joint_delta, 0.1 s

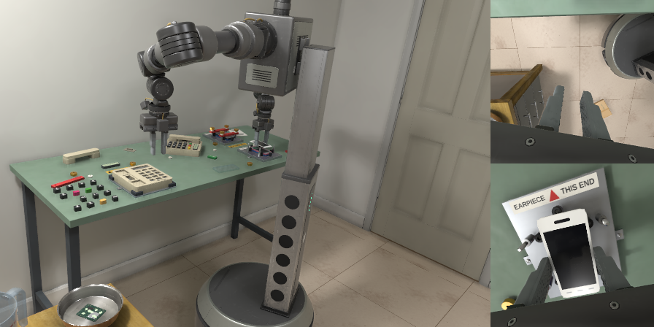R joints 50 65 -123 128 -31 -51 -22, 170 -368 65, 0 0 -100, -49 -87 0, 55. L joints 95 85 -117 133 -73 -15 -84, 280 471 236, -1 0 -100, -65 -76 1, 23. Torso joints 917. Base. Camera -369 1586 692, 28 -89 -35, -94 -33 10

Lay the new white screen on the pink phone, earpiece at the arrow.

R458489519476539497425497 L500500500500500501500500
